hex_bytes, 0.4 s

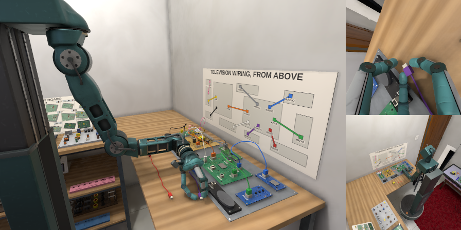R 80 473 557, 25 73 -63, -26 68 69, 29, tips 0 -23 153, 20 12 152, -20 11 152. Base. Camera 1294, -1 28 96, 100 5 0

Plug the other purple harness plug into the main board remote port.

82D8497B99B77F37DBCC3800800800800800800800800800800800800
